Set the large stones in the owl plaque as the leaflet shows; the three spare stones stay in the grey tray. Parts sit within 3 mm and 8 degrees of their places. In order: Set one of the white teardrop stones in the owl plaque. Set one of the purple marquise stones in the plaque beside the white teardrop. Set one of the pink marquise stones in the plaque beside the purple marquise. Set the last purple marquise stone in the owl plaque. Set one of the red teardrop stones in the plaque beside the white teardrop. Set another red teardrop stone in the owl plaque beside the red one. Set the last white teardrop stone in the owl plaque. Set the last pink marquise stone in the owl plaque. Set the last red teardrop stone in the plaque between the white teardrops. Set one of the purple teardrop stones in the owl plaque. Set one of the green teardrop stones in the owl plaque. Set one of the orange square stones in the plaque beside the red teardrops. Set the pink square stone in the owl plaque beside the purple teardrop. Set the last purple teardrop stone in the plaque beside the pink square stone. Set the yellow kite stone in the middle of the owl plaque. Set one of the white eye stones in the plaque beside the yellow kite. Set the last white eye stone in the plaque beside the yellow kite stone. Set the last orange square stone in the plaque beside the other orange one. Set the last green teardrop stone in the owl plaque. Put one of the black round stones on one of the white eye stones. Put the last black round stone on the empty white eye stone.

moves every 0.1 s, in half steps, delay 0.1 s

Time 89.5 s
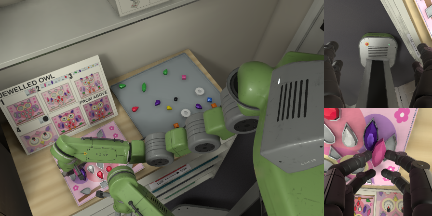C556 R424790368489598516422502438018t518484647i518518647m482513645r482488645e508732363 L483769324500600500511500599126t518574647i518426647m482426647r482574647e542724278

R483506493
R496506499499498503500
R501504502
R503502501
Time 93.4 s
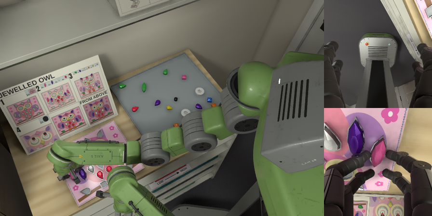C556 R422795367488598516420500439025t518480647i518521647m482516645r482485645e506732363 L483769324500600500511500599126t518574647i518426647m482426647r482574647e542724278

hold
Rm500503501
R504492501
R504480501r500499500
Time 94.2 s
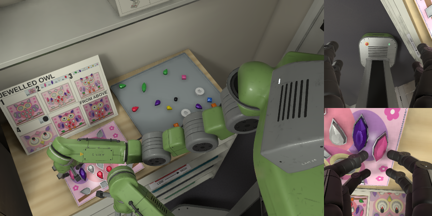C556 R423789369487598515424500435030t518477646i518523646m482522647r482478646e510734364 L483769324500600500511500599126t518574647i518426647m482426647r482574647e542724278

R556496572503446503500
R569498592504432505500
R577500599504424505500
R580500603504422505500
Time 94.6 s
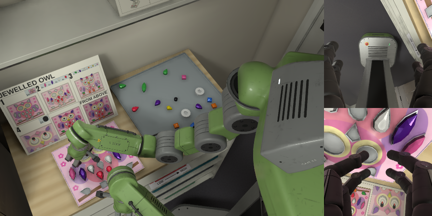C556 R435788385478597510457499410029t518478646i518523646m482522647r482478646e526744372 L483769324500600500511500599126t518574647i518426647m482426647r482574647e542724278

R581500605502422508500
R583500604502422508500
R585498603502420506500
R585498603500420506500
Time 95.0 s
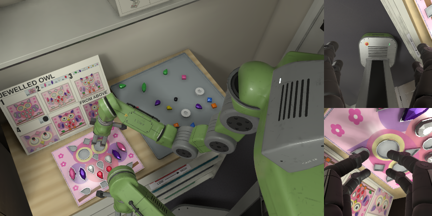C556 R452788407471596496513500401029t518478646i518523646m482522647r482478646e539748380 L483769324500600500511500599126t518574647i518426647m482426647r482574647e542724278

R585498603498422507500
R585498603497422505500
R579502597497426505500
R568508583497436503500
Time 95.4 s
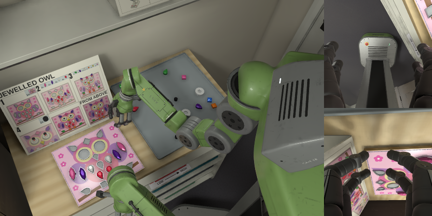C556 R470788428473594477564500423029t518478646i518523646m482522647r482478646e541744392 L483769324500600500511500599126t518574647i518426647m482426647r482574647e542724278

R553510563498452501500
R536512541500468500500
R521512521502482499500
R510508505
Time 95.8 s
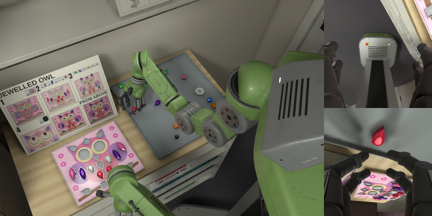C556 R480791440480593468585500447029t518478646i518523646m482522647r482478646e539740400 L483769324500600500511500599126t518574647i518426647m482426647r482574647e542724278

hold
R501500497
hold
hold
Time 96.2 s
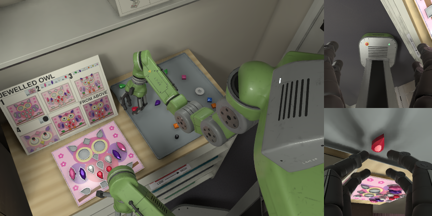C556 R480792441481593468586500448029t518478646i518523646m482522647r482478646e539740400 L483769324500600500511500599126t518574647i518426647m482426647r482574647e542724278

hold
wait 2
R501496497
hold
hold
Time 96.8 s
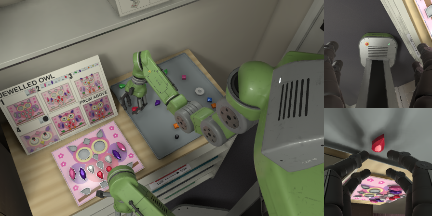C556 R480792441481593469585500448029t518478646i518523646m482522647r482478646e539740400 L483769324500600500511500599126t518574647i518426647m482426647r482574647e542724278

R501498497
hold
R501500497t500499500m500502500r500499500
R501510497
R501520497500502500500
R501520497
R501516497501502502500
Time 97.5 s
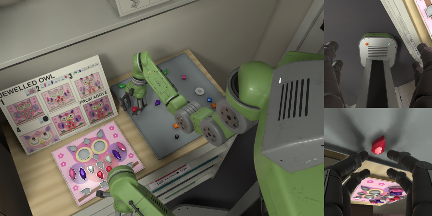C556 R480795441481593468585499447030t518477646i518523646m482524647r482477646e539741400 L483769324500600500511500599126t518574647i518426647m482426647r482574647e542724278

hold
hold
Ri500501501
hold
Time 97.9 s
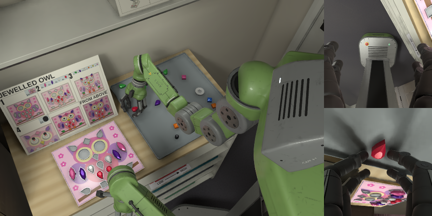C556 R480796441480593469585500447030t518477646i518523646m482524647r482477646e540741399 L483769324500600500511500599126t518574647i518426647m482426647r482574647e542724278

Rt500502500i500499500m500497500r500502500
Rt500504500i500496500m500495500r500504500
Ri500495500m500495500r500504500
Rt500504500m500495500r500504500
Rt500504500i500496500m500495500r500504500
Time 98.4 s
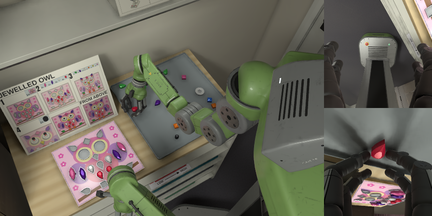C556 R480796441480593469585500447022t518481646i518519646m482519647r482481646e540741399 L483769324500600500511500599126t518574647i518426647m482426647r482574647e542724278

Rt501500500i500499500m500499500r500501500
Rt500502499i500496499m500496498r500504499
hold
R502498499t500503499i500495499m500496499
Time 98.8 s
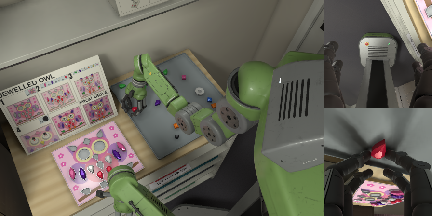C556 R480796441480593469585500447020t518482646i518518646m482515645r482484646e540741399 L483769324500600500511500599126t518574647i518426647m482426647r482574647e542724278

R502486499
R501474497r500501500
R496466489500506500500
R490464476500516500500
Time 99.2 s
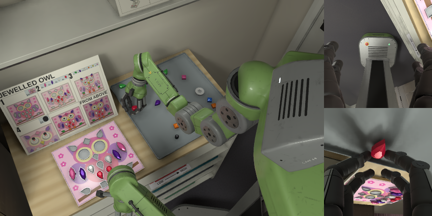C556 R480792440480593469584500445019t519482646i518517646m482513645r482486645e540741399 L483769324500600500511500599126t518574647i518426647m482426647r482574647e542724278

R479470454500530500500
R468482432500542500500
R456490413500556500500
R450496400498566501500
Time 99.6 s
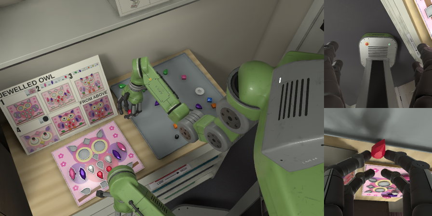C556 R473788428472593477564501423019t519482646i518517646m482512645r482486646e543746388 L483769324500600500511500599126t518574647i518426647m482426647r482574647e542724278

R448500393498572501500
R446498393498572501500
R448498393499572503500
R448498393499574503500
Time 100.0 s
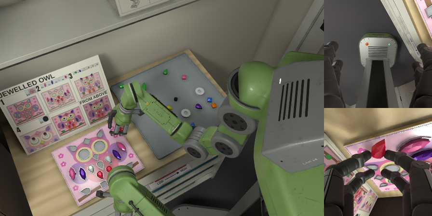C556 R461788406464593494518500402019t519482646i518517646m482512645r482486646e549751375 L483769324500600500511500599126t518574647i518426647m482426647r482574647e542724278

R450498394499574503500
R453498397498572501500
R459498408498562501500
R465500423499552503500
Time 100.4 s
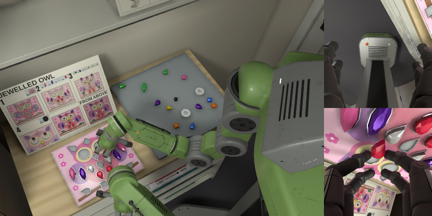C556 R451788385465593512468501405019t519482646i518517646m482512645r482486646e546751369 L483769324500600500511500599126t518574647i518426647m482426647r482574647e542724278

R478504448499536503500
R488506468498522501500
R495506485498512501500
R501508496
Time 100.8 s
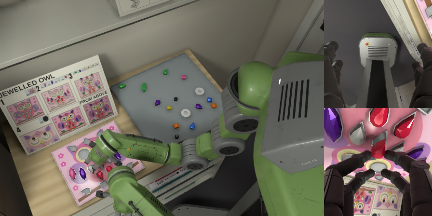C556 R447789377468593519450500413019t519482646i518517646m482512645r482486646e542750366 L483769324500600500511500599126t518574647i518426647m482426647r482574647e542724278

R503506501
R501502502500498500500
R500500500
hold
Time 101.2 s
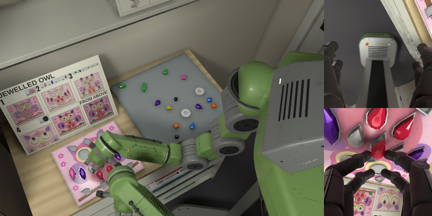C556 R447790378468593518450500413019t519482646i518517646m482512645r482486646e542750366 L483769324500600500511500599126t518574647i518426647m482426647r482574647e542724278

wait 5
R503500501
hold
hold
hold
R501506497
R499516496500498500500
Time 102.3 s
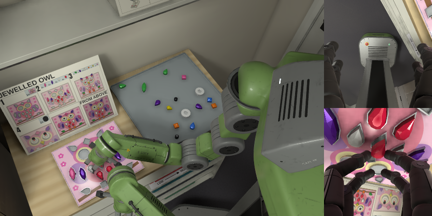C556 R447791378468593518450500413019t519482646i518517646m482512645r482486646e542750366 L483769324500600500511500599126t518574647i518426647m482426647r482574647e542724278

R499516498
R502512499
R502506499
hold
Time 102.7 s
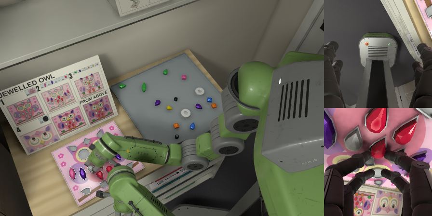C556 R447794378468593518451500413019t519482646i518517646m482512645r482486646e543751366 L483769324500600500511500599126t518574647i518426647m482426647r482574647e542724278

hold
hold
Rt500501500i500498499
Rt501500500i500499500
Rt500499500i500501500m500501500r500499500
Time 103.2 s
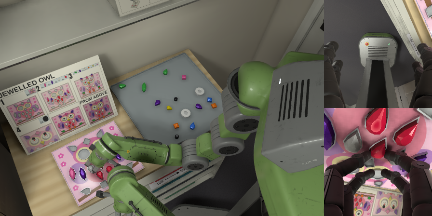C556 R447794378468593518451500413020t519482646i518518646m482512645r482486646e543751366 L483769324500600500511500599126t518574647i518426647m482426647r482574647e542724278

Rt500498500i500502500m500502500r500498500
Rt500498500i500503500m500503500r500497500
Rt500497500i500503500m500504500r500496500
Ri500503500m500507501r500494501
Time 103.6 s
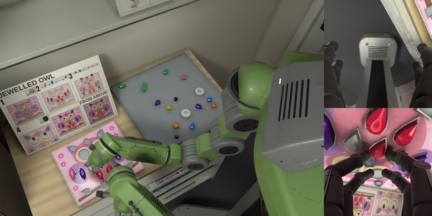C556 R447794378468593518451500413025t519479646i518520647m482515645r482484646e543751366 L483769324500600500511500599126t518574647i518426647m482426647r482574647e542724278

Rm500507501
Rr500496501
hold
R502492499
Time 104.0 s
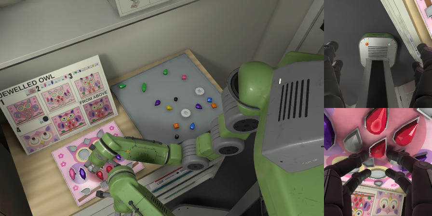C556 R447794378468593518451500413028t519478646i518522647m482521646r482479647e543751366 L483769324500600500511500599126t518574647i518426647m482426647r482574647e542724278

R502480499r500499500
R508470504
R516470510499502498500m500501500
R532478521499504496500
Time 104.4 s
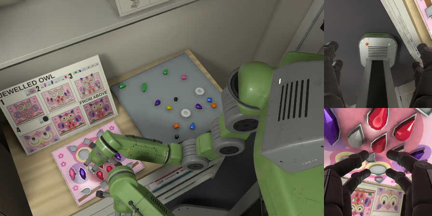C556 R448789378468593518451500413028t519478646i518522647m482522646r482478647e543750367 L483769324500600500511500599126t518574647i518426647m482426647r482574647e542724278

R553488536498506494500
R573496553496508495500
R592500566496510493500
R602502573495512491500
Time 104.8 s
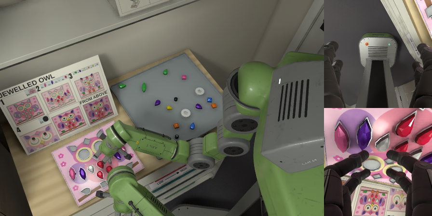C556 R462788389472595517446499416028t519478646i518522647m482523646r482478647e553752368 L483769324500600500511500599126t518574647i518426647m482426647r482574647e542724278

R605502574495512489500
R605502574495512489500
R606500576495512489500
R606500576495512489500
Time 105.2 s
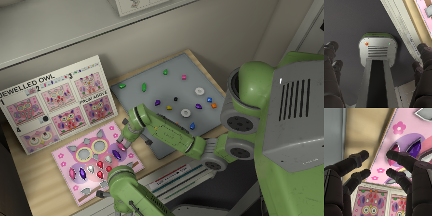C556 R484788404480597514440499420028t519478646i518522647m482523646r482478647e564752367 L483769324500600500511500599126t518574647i518426647m482426647r482574647e542724278

R607502575495512489500
R607502575495512491500
R607502575495512491500
R607502575495510489500
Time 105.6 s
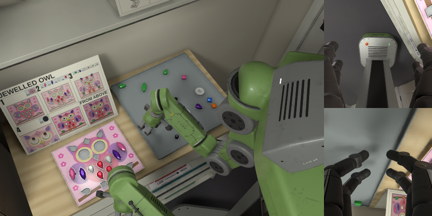C556 R507789420486598510433498426028t519478646i518522647m482523646r482478647e568751363 L483769324500600500511500599126t518574647i518426647m482426647r482574647e542724278

R607502575495510489500
R607502575495512489500
R607500575495512489500
R607500575495512489500
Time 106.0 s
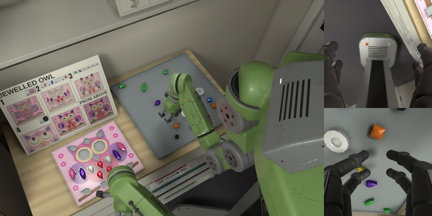C556 R529789436493600506428499431028t519478646i518522647m482523646r482478647e565750366 L483769324500600500511500599126t518574647i518426647m482426647r482574647e542724278

R607502575493512490500
R599504569493510492500
R586508561496510493500
R567512546498508492500
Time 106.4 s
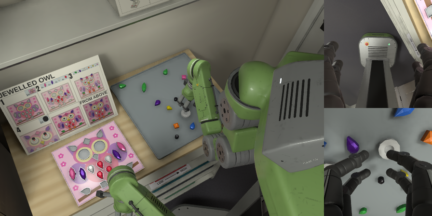C556 R549790450497600501423498437028t519478646i518522647m482523646r482478647e563748376 L483769324500600500511500599126t518574647i518426647m482426647r482574647e542724278

R544514528498504494500
R523514514
R510508505
R503504501
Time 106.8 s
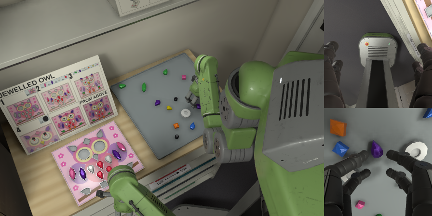C556 R555793455500600500421499438028t519478646i518522647m482523646r482478647e564748380 L483769324500600500511500599126t518574647i518426647m482426647r482574647e542724278

hold
hold
R501498497
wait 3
R501498496
hold
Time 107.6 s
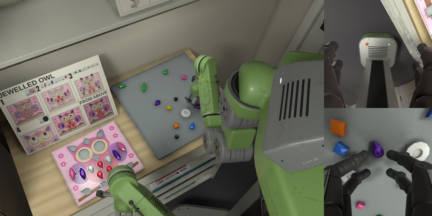C556 R555793455500600500421500438028t519478646i518522647m482523646r482478647e564748380 L483769324500600500511500599126t518574647i518426647m482426647r482574647e542724278

hold
hold
R502510499500502500500t499499500i500501500m500501500r500499500
R502522499
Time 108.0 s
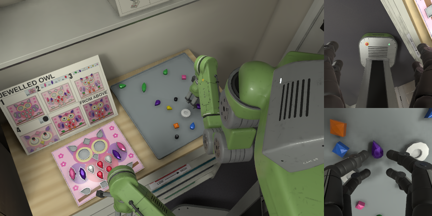C556 R555794454500600500421500439028t519478646i518522647m482523646r482478647e564748380 L483769324500600500511500599126t518574647i518426647m482426647r482574647e542724278

R502522499
R501516497
hold
hold
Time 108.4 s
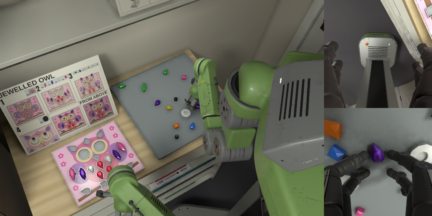C556 R555798455500600500421500439030t518477646i518523647m482523646r482477647e564749379 L483769324500600500511500599126t518574647i518426647m482426647r482574647e542724278

hold
Rt500502500i500497500m500498500r500503500
Rt500504500i500495500m500496500r500505500
Rt500504500m500496500
Rt500504500i500495500m500496500r500505500
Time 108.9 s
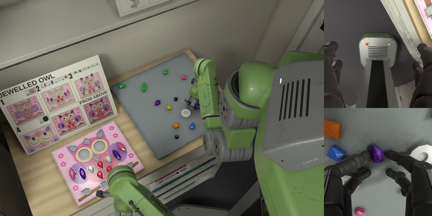C556 R555798455500600500421500439023t518480646i518519647m482521646r482481647e564749379 L483769324500600500511500599126t518574647i518426647m482426647r482574647e542724278

Rt500504500i500496500m500496500r500505500
Rt500504500m500496500
Rt500501499i500497499m500498499r500502499
Rt500502499i500495498m500498499r500502499
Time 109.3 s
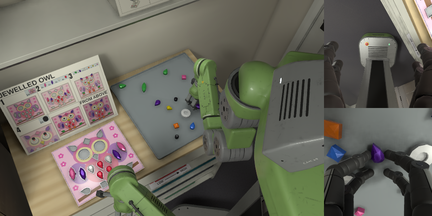C556 R555798455500600500421500439019t518483647i518518647m482517646r482485646e564749379 L483769324500600500511500599126t518574647i518426647m482426647r482574647e542724278

R501498497t500503499i500493498m500497499r500504499
R501486497
R499474498t500504499i500495499
R490466495500494500500
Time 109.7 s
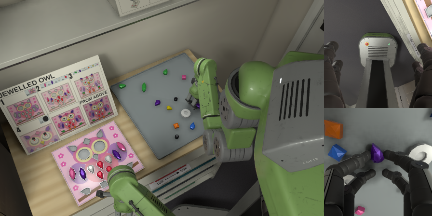C556 R555795454500600500421500439018t518482647i518516647m482514645r482489645e564749379 L483769324500600500511500599126t518574647i518426647m482426647r482574647e542724278

R475466487500486500500
R451472478500474500500
R425480469500462500500
R401490458500448500500
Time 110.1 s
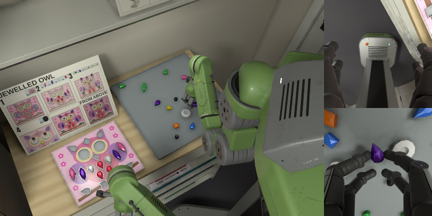C556 R545790451500600500433500426018t518482647i518517647m482514645r482489645e562747378 L483769324500600500511500599126t518574647i518426647m482426647r482574647e542724278

R386496450500438500500
R378498446499434503500
R378500444499434503500
R378498444499434503500
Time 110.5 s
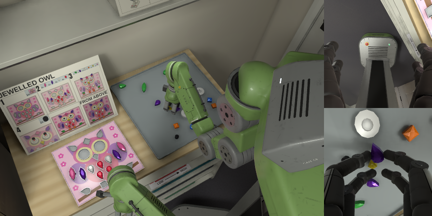C556 R520790440501600500474501404018t518482647i518517647m482514645r482489645e559746376 L483769324500600500511500599126t518574647i518426647m482426647r482574647e542724278

R380498443499434503500
R380498445499434503500
R382498445499434503500
R382498445499432503500
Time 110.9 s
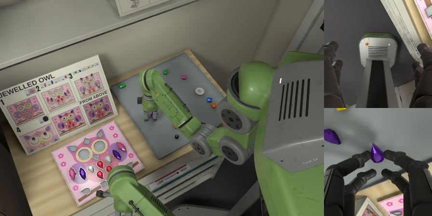C556 R495790428501600500521500402018t518482647i518517647m482514645r482489645e551745379 L483769324500600500511500599126t518574647i518426647m482426647r482574647e542724278

R384498444499432503500
R386498445501434502500
R386496445499434504500
R387496447499434504500
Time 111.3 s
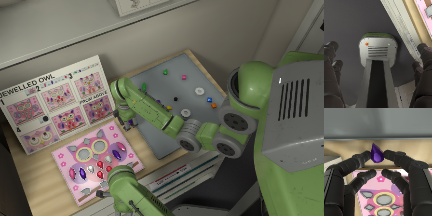C556 R470790417501600500565499424018t518482647i518517647m482514645r482489645e537741382 L483769324500600500511500599126t518574647i518426647m482426647r482574647e542724278

R390498451499436503500
R405498457499442503500
R422496464499452503500
R446500475501468504500
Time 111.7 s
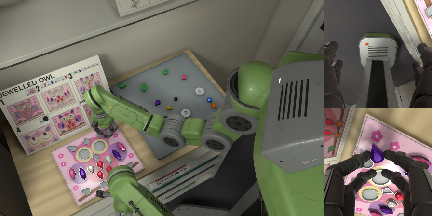C556 R450790408502600500590498457018t518482647i518517647m482514645r482489645e521735382 L483769324500600500511500599126t518574647i518426647m482426647r482574647e542724278

R468504485501480504500
R487508493
R497506499
R503506501
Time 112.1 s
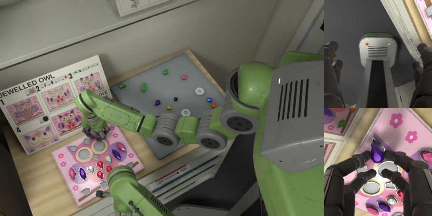C556 R445792406501600500594500465018t518482647i518517647m482514645r482489645e518734382 L483769324500600500511500599126t518574647i518426647m482426647r482574647e542724278

hold
hold
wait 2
R501498497500498500500
R501504497
